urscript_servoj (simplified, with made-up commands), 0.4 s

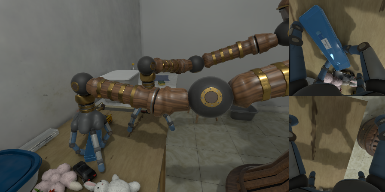R joints 17 68 -77 82 67 -103 -83, 717 0 59, -5 -7 -100, -81 59 0, 195, tips 0 -137 159, 137 0 162, 0 137 162, -137 0 162. L joints 5 64 -22 35 19 -95 53, 928 218 22, 4 1 -100, -71 -71 -3, 57, tips 0 38 178, 131 0 169, 0 -39 178, -131 0 169. Torso joints 138. Camera 579 644 433, 24 -91 -35, -97 -24 -4
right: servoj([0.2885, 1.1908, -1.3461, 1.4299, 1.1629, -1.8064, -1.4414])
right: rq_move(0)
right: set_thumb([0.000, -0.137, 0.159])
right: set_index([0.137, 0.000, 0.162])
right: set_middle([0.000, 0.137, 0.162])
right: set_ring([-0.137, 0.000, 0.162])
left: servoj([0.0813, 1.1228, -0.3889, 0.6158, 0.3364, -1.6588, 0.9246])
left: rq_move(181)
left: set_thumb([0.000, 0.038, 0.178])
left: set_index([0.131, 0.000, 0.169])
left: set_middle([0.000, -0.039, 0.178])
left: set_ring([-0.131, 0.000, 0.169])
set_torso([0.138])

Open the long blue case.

right: servoj([0.2857, 1.1860, -1.3500, 1.4158, 1.1562, -1.7967, -1.4553])
right: set_thumb([0.000, -0.136, 0.159])
right: set_index([0.138, 0.000, 0.161])
right: set_middle([0.000, 0.138, 0.161])
right: set_ring([-0.138, 0.000, 0.161])
left: servoj([0.0907, 1.0710, -0.3958, 0.7259, 0.3329, -1.7234, 0.9294])
left: rq_move(200)
left: set_thumb([0.000, 0.030, 0.175])
left: set_index([0.119, 0.000, 0.176])
left: set_middle([0.001, -0.028, 0.174])
left: set_ring([-0.119, 0.000, 0.176])
